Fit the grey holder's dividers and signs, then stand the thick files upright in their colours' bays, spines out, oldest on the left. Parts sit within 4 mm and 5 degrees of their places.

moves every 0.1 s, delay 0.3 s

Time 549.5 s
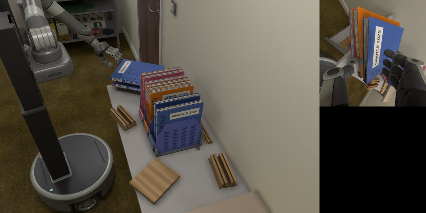C542 R426755646567571478568429482061t500457676i530541678m500541678r470542678e316635639

R537492488503502515500t500491500i500508500m500509500r500509500e571472488
R538495487503501514500t500494500i500505500m500505500r500505500e568479484
R539497486503501513500t500491500i500508500m500509500r500508500e565485482
R539499483504501512500t500498500i500502500m500502500r500501500e562490480
R540500483505501512500t500491500i500509500m500509500r500509500e559494478
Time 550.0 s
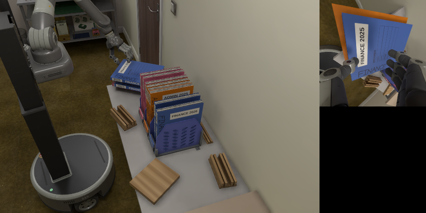C542 R443748641542589480586454477082t500447676i530552678m500552678r470552678e354609635

R541500481505500513500t500492500e557499477
R542500480506500513500e555504476
R545501477507500514500t500494500i500505500m500505500r500505500e555511476
R547503475508500515500e554519478
R544506476509500515500e554524475
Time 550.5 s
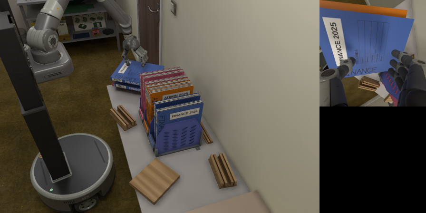C542 R465748632519597487594478473101t500437676i530561678m500561679r470561679e388605625

R538509479508499513500
R525513485506499510500r500501499
R512514493504500506500
R504510498502500503500
R501504499
